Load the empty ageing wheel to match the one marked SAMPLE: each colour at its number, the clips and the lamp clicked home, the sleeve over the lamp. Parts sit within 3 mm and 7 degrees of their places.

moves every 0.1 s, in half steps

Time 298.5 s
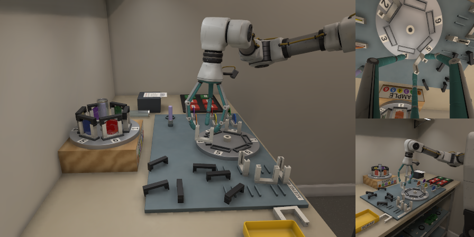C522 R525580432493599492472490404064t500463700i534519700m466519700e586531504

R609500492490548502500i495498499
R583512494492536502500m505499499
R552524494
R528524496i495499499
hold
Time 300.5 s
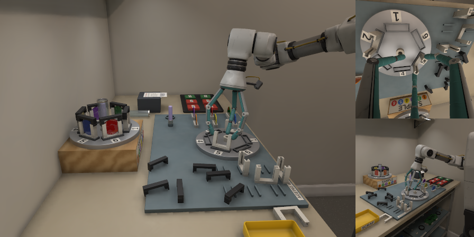C522 R538586431487597481455477414063t500463700i533519699m466519699e601536517

R491500486517500484500m509499499
R493500489514500489500
R494500493
R499500496503500497500m509499499
hold
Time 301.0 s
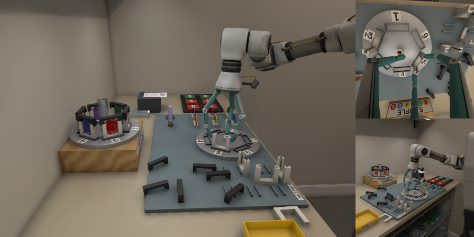C522 R537587430494599487454486412063t500463700i533519699m467519699e594536511

hold
Ri491499499m510499499
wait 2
Rt500494500i496502500m504502500
R502498500t500490500i501504500m499504500
R502498502i502505500m498505500
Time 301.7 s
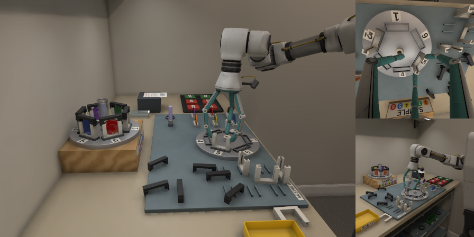C522 R537587430494599487454486412069t500457700i534521700m466521700e594536511

Ri503504500m497504500
R502498502i503503500m496502500
Ri504500500m495500500
R504498501i504499500m495499500
hold
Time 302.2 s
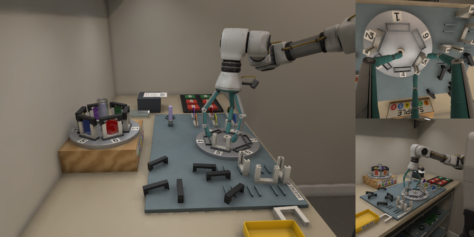C522 R537587430494599487454486412079t500453700i539525699m461524699e595536511

hold
hold
hold
R502474500
R503450497
R506426492
